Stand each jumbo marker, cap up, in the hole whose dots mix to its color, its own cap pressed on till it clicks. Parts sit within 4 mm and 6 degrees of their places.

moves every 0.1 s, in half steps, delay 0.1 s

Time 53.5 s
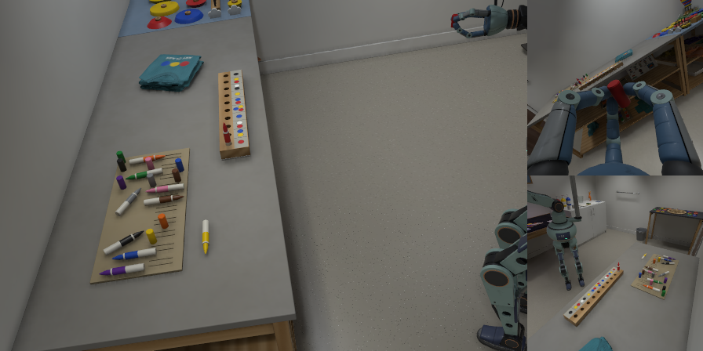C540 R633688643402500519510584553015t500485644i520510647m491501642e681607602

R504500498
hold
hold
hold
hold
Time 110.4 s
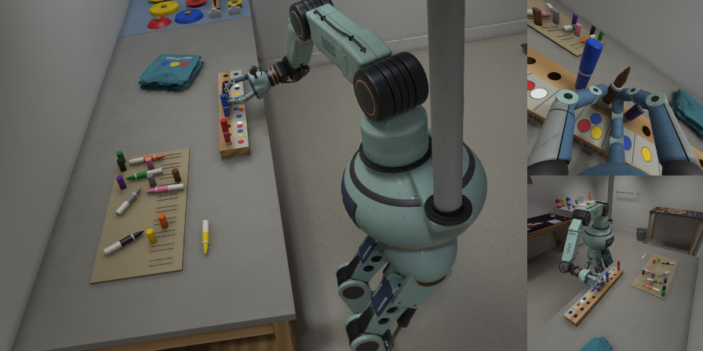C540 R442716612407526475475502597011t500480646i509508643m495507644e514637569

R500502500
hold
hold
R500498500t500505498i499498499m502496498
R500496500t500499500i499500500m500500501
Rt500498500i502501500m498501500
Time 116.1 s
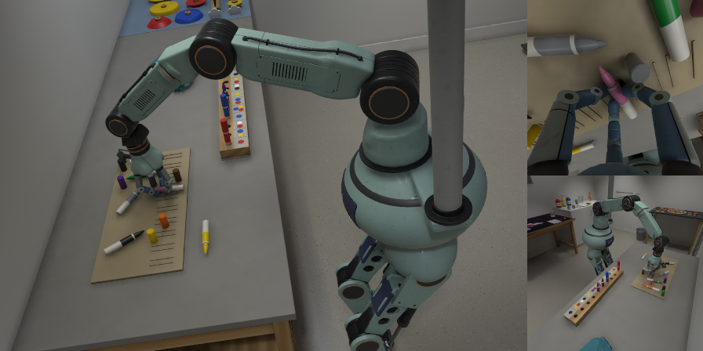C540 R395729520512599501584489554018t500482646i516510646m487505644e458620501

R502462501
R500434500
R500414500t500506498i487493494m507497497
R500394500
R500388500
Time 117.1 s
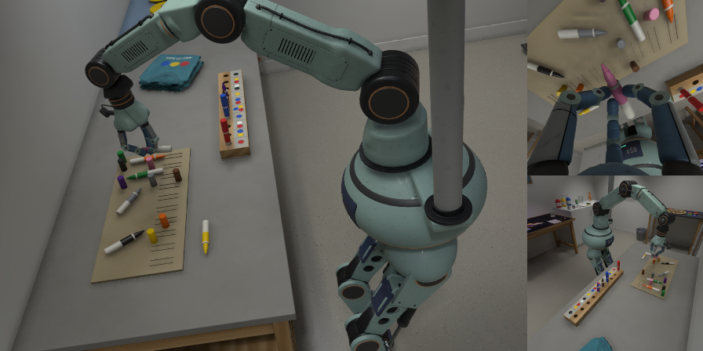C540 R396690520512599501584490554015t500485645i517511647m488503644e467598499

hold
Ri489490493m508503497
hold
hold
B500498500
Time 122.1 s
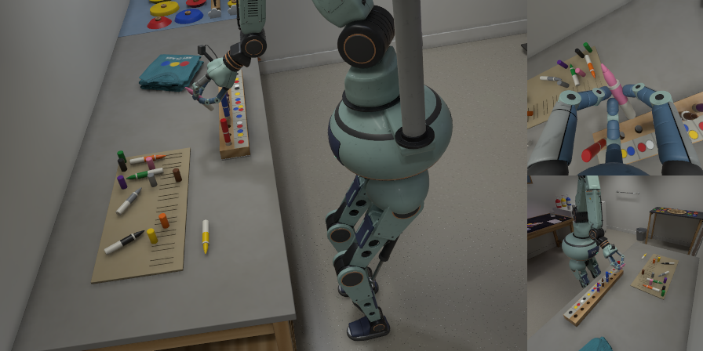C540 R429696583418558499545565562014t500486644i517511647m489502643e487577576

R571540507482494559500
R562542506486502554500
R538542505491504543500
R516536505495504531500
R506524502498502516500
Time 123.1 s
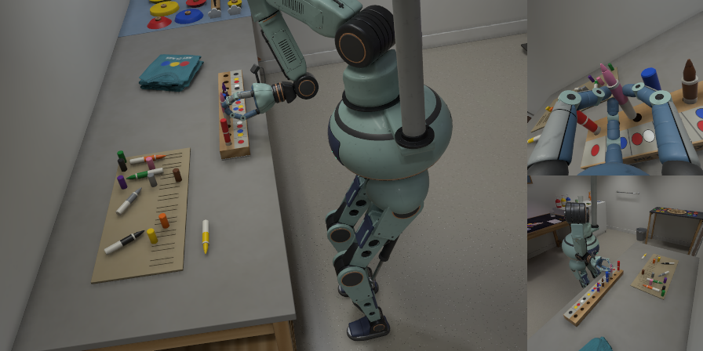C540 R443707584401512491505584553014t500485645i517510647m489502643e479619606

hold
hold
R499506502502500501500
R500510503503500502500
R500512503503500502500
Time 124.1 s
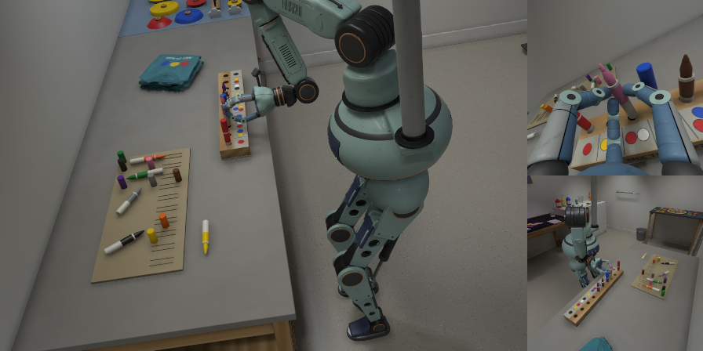C540 R443710585401510492503583556014t500485645i518510647m490503643e478624607

R498506499
R500506500
R500508500
R500510500i486494493m505501498
R500510500
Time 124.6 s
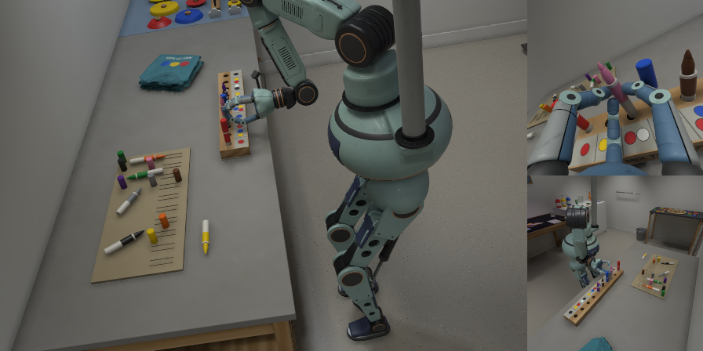C540 R443712584401509492503583556014t500485645i520507647m490502643e478626607

R500498500
hold
Rt500503499i489496496m505500499
hold
Rt500502500
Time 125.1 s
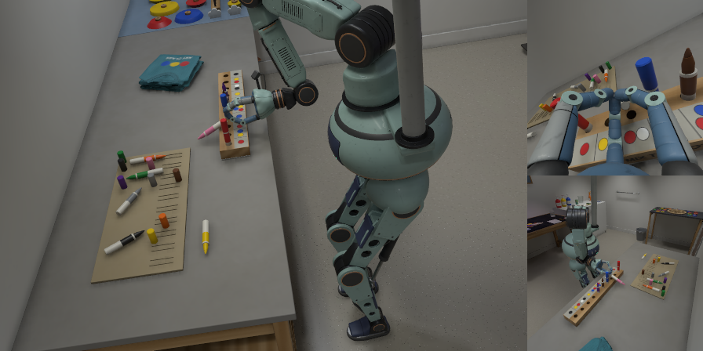C540 R443712584401510492503583556001t500489643i507503642m494503642e478625607

Ri496498499m504499499
Rt500503499
Rt500503499i495498498m504498498
Rt500499503i502502504m498502504
hold
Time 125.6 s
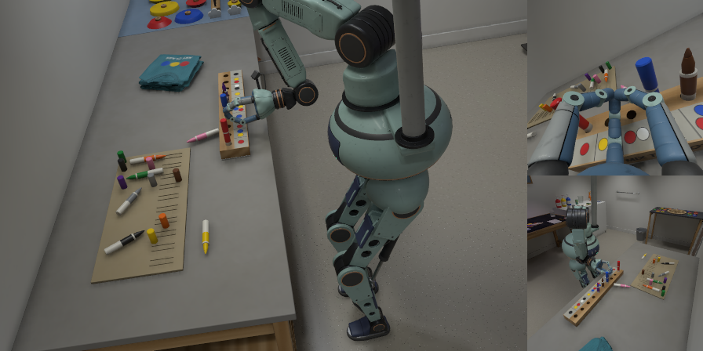C540 R443712584401510492503583556000t500490644i507503643m494503643e478625607

Rt500500502i501501503m499501503
Rt500503501i497499501m503499501
Rt500504500i496498500m504498500
Rt500505500i496498500m504498500
Rt500502499i497498498m503499498
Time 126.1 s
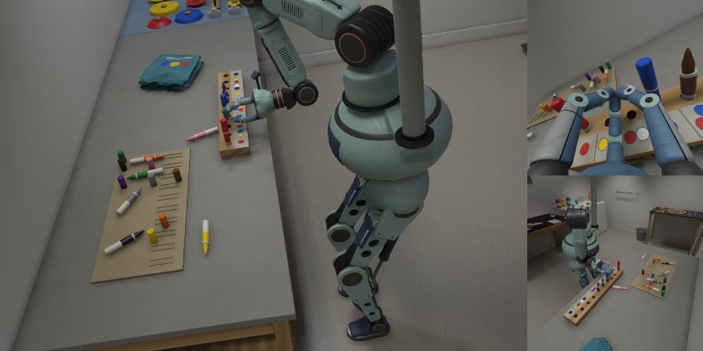C540 R443712584401510492503583556001t500491647i507504647m493504647e478625607

Rt500505498i494497497m506497497
Ri494496496m507496496
hold
R509492501509496494500t500500499i498499498m502499498
R519482504519490484500t500491500i507504500m493504500
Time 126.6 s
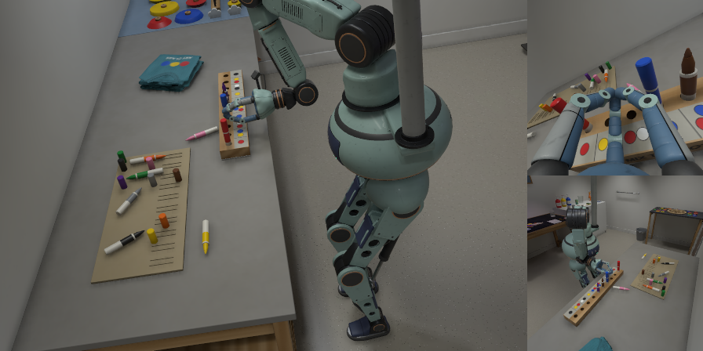C540 R443711584401511491504581558000t500492647i507504647m494504647e479623607

R515466506529486477500t500484500i514508500m486508500
R500452507538482471500t500484500i514508500m485509500
R480450507545480466500
R462458507546482464500i505503500
R451466506548486465500t500499500
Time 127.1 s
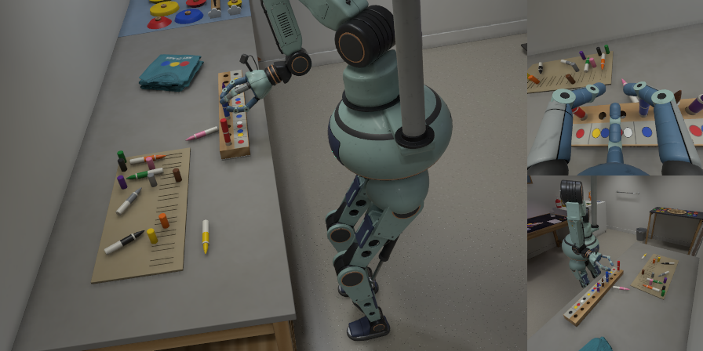C540 R441701586410542486512553584033t500475647i521512646m479512647e488589594

R448472507549492464500
R444480506549492464500
R441484506547490463500
R441496506547490460500
R444506506543490457500
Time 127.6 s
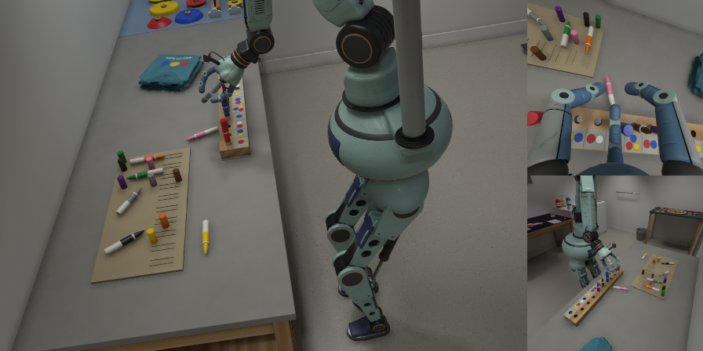C540 R427697589430572504514508599035t500474647i522512647m478513647e492570568

R448520504537486456500
R454532506533484455500
R465544504526482454500
R474552501518478451500
R482556504511476448500
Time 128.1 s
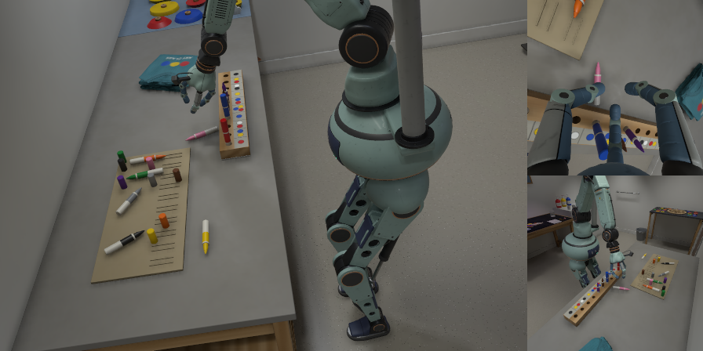C540 R416707590464591518494479598035t500475647i522512647m478513647e482576561

R488556503502472447500
R493556502493470448500
R496558502488468449500
R496552502488472459500
R497542500488480472500
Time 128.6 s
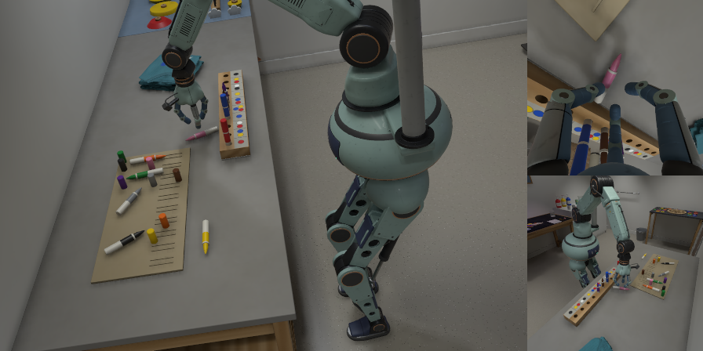C540 R415722590504600507461495592035t500474647i522512647m478513647e467595565

R500526500493490485500
R502510501498496493500
hold
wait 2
R500502500
R500506500502502501500
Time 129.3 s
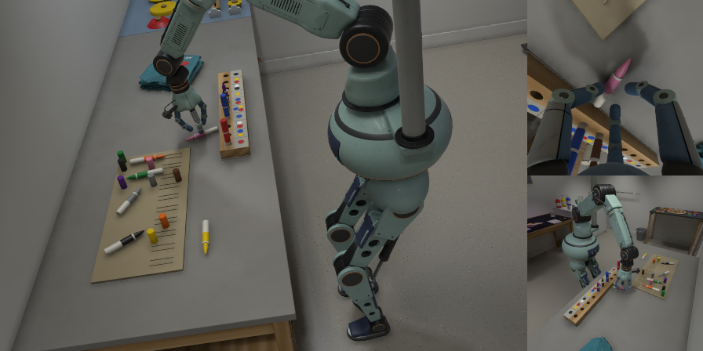C540 R415725590511599505457501590035t500474647i522512647m478513647e464601566

R500510500
R500512500502502501500
R500512500502504501500
R500512500
R500510500
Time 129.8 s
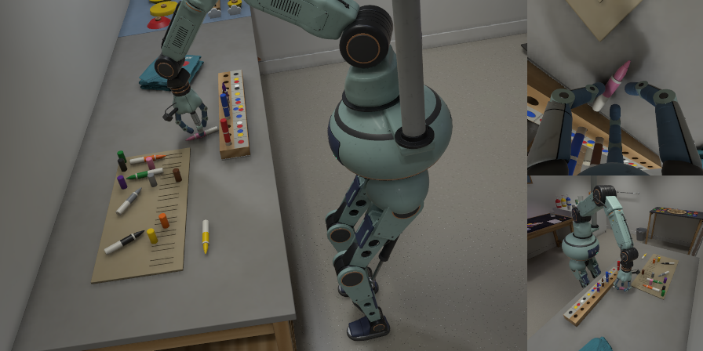C540 R415728590511599506459499591035t500474647i522512647m478513647e463602566

R500510500
R500512500
R500512500
R500512500
R500510500t500505500i496498500m505497500
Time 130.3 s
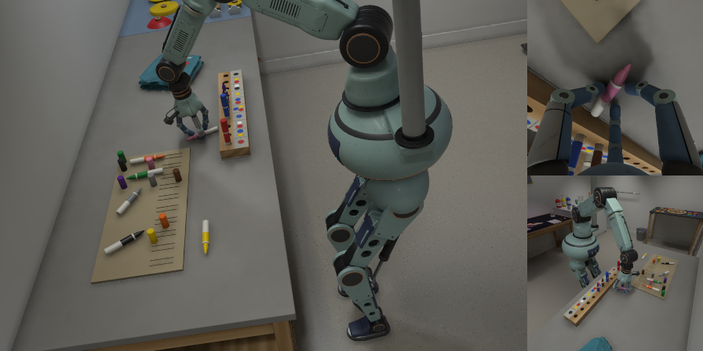C540 R415731590511599506459499591034t500474647i521512646m478513647e463604567

R500498500
R503498500t500505500
Rt500506500i497498501m505497500
Rt500501500i496497500m505497500
Ri500499500m505497500
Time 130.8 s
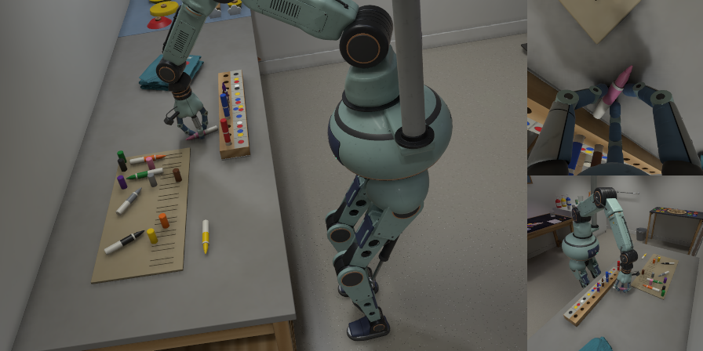C540 R415731590511599506459499591024t500480647i518511647m483510647e463604566

Ri501500499m506496499
Rm506496499
R500502500m506495499
R498504499t500503499i499499500m502497499
Rt500507497i494497498m505495496
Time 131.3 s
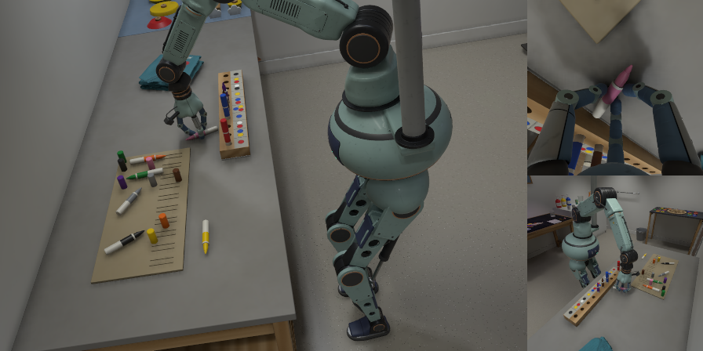C540 R415731590511599506459499591022t500478647i518511646m488509648e463604567

Rt500511496i491494496m509492494
Rt500512495i490494496m511491493
Ri494494497m509491494
Ri497495498m506490495
Ri499495498
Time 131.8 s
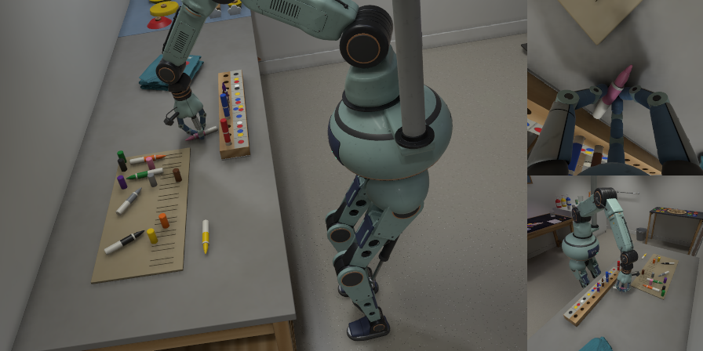C540 R415731590511599506459499591014t500479647i511508644m493508645e462604566

Rm504490496
hold
Ri499494498m503489496
hold
R500496500
R500480500500502503500i500494499m502489496
R503460500504502508500
R506442499511504523500
R508432499513504539500t500512495m501489497
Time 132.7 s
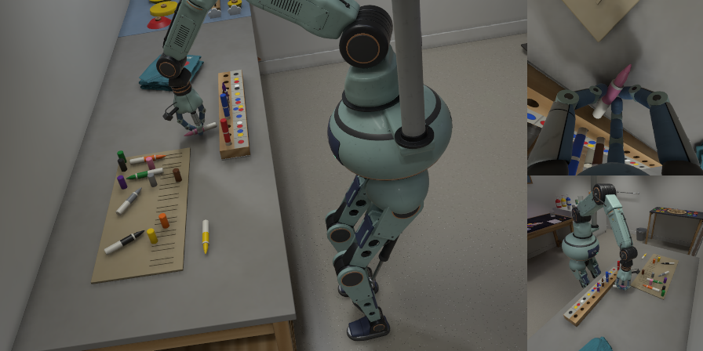C540 R415724590503600509461493592014t500479647i512507644m493507645e467596565

R513426499514506552500
R518430499512506558500
R522432497502502561500
R531436495491498560500t500513494i501494499
R542440501484496560500
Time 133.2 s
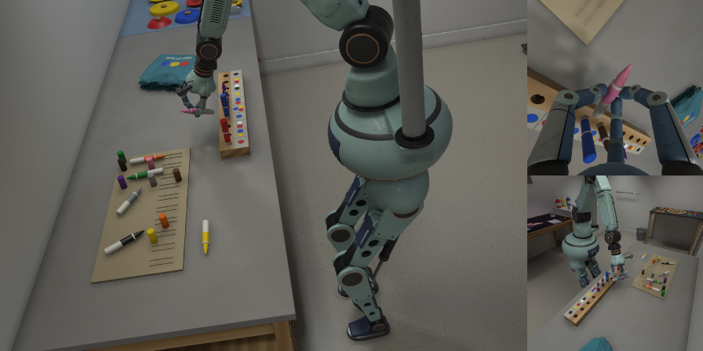C540 R419705590453587516475470592014t500479647i512507644m492507645e485573562

R551450498476494557500
R560462496470492555500
R567478497467490552500
R568500498465488551500
R564522500462488552500
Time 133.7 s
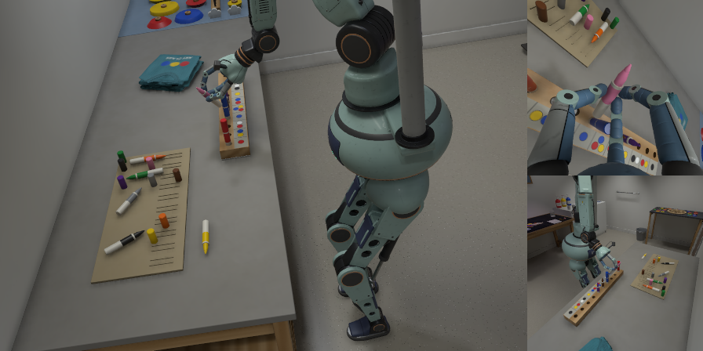C540 R435695588417554492480483597014t500479647i512507644m493507645e492575580

R549548501461488553500
R532562504465490551500
R516558505473492540500
R506544502482496529500
R502524501491498516500
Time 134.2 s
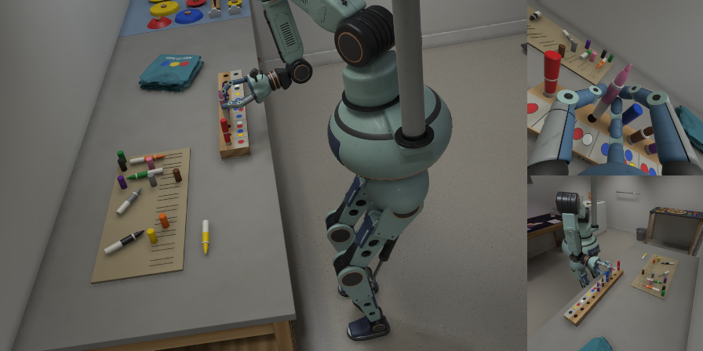C540 R442706588404514475475502597014t500479647i512507644m493507645e486613610

hold
R500502500
hold
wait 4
R500506500500500497500
R500510500498500496500
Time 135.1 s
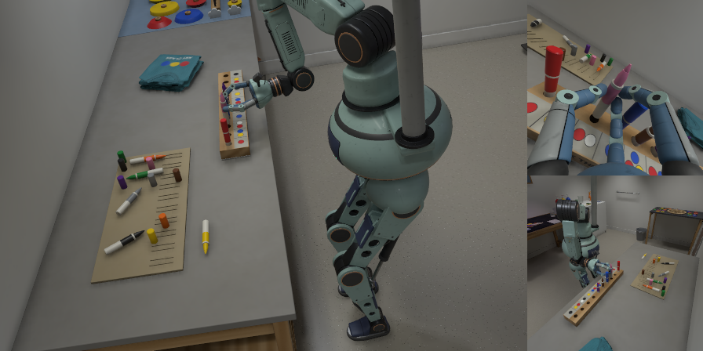C540 R442708588404511474474502597014t500479647i512507644m493507645e486616611

R500510503498500496500
R500510503501500496500
R500510500
R497508498
R496506499
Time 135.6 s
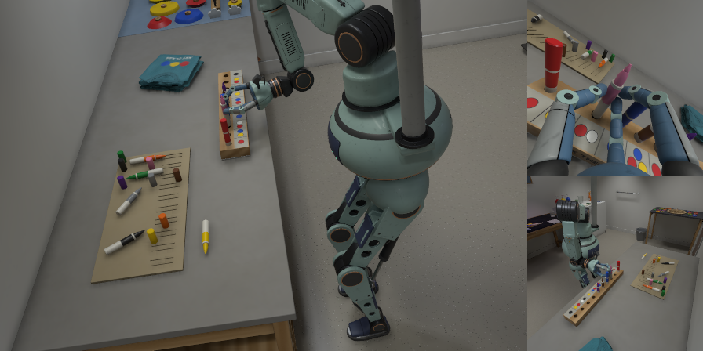C540 R442710588404514474474503597014t500479647i512507644m493507645e486617611

R497504500
R500504500
R502506501
R502510501
R500510500
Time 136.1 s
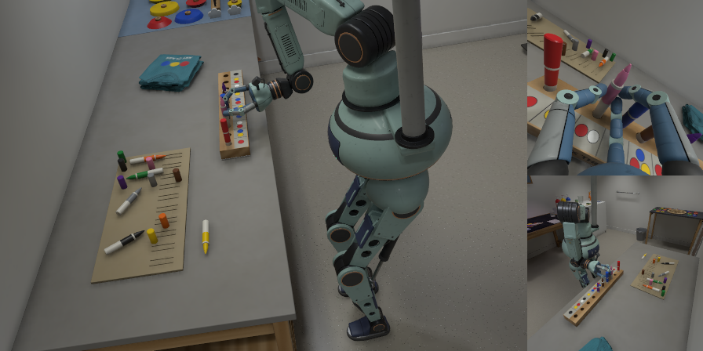C540 R442712588404514474474503597014t500479647i512507644m493507645e485619612

R500510500
R500512500
R500512500500500497500
R500510500503500490500
R500508500506500482500
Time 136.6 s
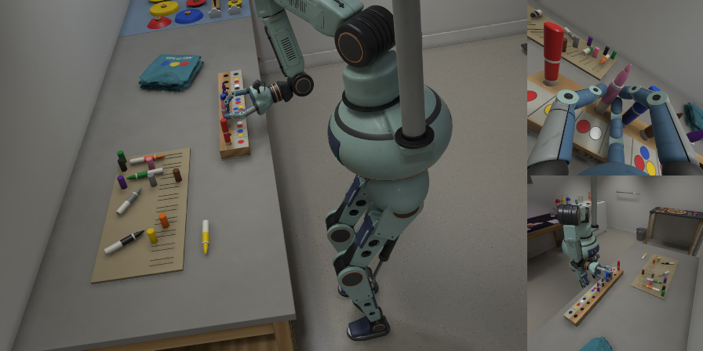C540 R442715588405516474475503597014t500479647i512507644m493507645e485620612

R500510500505500479500
R500510500505500479500
R500510500504500481500
R500506500502500487500
R500502500502500494500
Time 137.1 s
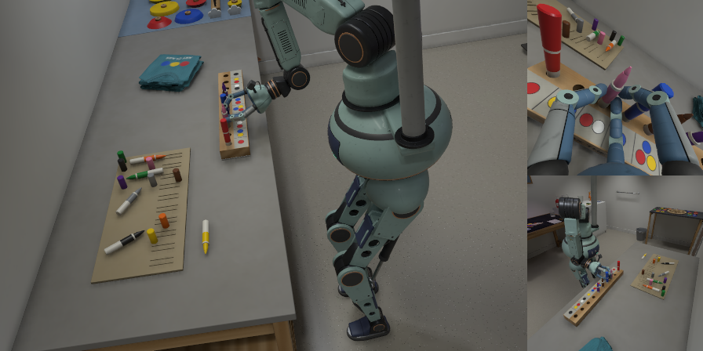C540 R442718588409533475475504597014t500479647i512507644m493506645e484611608

R500500500500500503500
hold
hold
hold
hold
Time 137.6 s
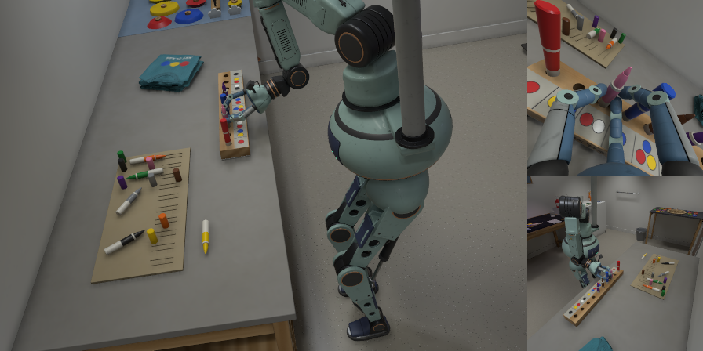C540 R442718588409533476475503597014t500479647i512507644m493506645e484612608

hold
R500498500t500508497i501497500m501496499
Rt500501500i500499500m500499500
R500498500t500498500i502501500m498501500
Rt500496500i504502500m496502500
R500496500t500494499i508504500m488506500
R502492501501500498500t500495499i508505502m487506501
R504482501501500496500t500500499i506503502m486505501
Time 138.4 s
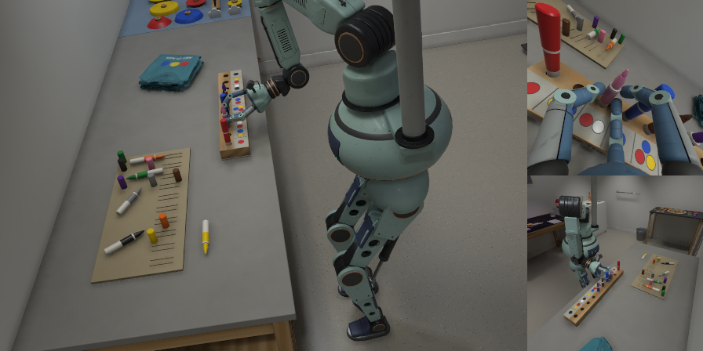C540 R442717588409533476475503597026t500473647i517510644m487510645e485610608

R510468500502502494500m488504501
R517442500505504484500t500503500m496501501
R521422495506504475500m501500500
R505418479506500468500i501501500m503499500
R481428461506498465500t500504500i498499500m504498500
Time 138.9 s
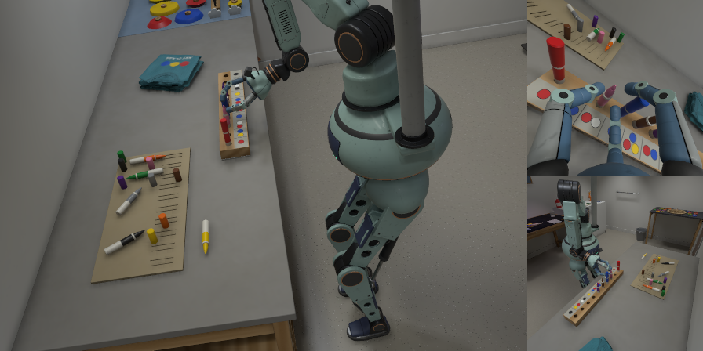C540 R445704588414547479478503598035t500475647i521512646m477514646e493584594

R453456449508504466500t500501500i500501500m501499500
R432484443511510468500t500504499i495497499m504497499
R420500444515514469500t500501500i498499500m502498500
R419508448514516471500t500504499i497498499m504498499
R419514448514518471500t500499500i501500500m499500500
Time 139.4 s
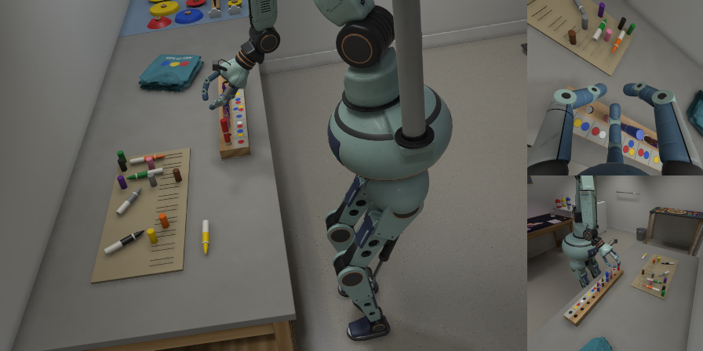C540 R430697574431572491487500599028t500478646i518511646m481511646e492568562

R418520450512518469500t500499501i501500501m500500501
R418522453511516468500t500499501
R413524456509516467500
R416524459505514466500
R416528459500512466500
